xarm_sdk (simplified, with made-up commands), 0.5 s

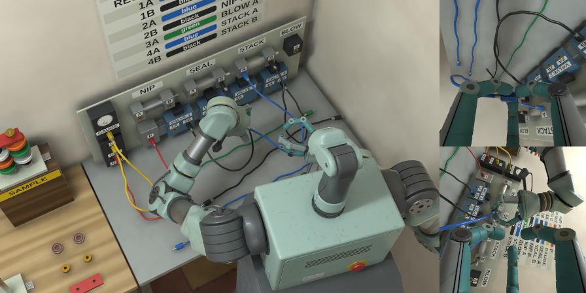R 396 -45 293, 67 74 0, 13 -12 98, 29, tips 0 -23 132, 20 11 133, -20 11 133. L 490 39 225, 32 -35 -88, 38 90 -22, 12, tips 0 13 130, 12 -2 130, -14 -7 133. Base. Camera -439 353 1761, 49 -13 -86, -26 -96 -1
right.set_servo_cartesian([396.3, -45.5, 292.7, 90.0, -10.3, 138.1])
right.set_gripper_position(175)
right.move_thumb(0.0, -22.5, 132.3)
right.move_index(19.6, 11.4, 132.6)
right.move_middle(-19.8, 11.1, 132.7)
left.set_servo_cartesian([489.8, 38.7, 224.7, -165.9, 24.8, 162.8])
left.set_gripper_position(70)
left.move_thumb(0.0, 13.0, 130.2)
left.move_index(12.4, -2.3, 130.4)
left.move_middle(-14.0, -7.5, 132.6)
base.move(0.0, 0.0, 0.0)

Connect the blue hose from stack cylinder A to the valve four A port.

right.set_servo_cartesian([396.1, -46.0, 293.2, 90.0, -10.3, 138.2])
right.set_gripper_position(178)
right.move_index(20.0, 11.7, 132.6)
right.move_middle(-20.1, 11.2, 132.9)
left.set_servo_cartesian([497.1, 29.0, 235.2, -165.9, 26.6, 159.5])
left.set_gripper_position(0)
left.move_thumb(0.0, 7.4, 127.1)
left.move_index(1.4, -1.3, 123.2)
left.move_middle(-0.2, 0.1, 123.3)
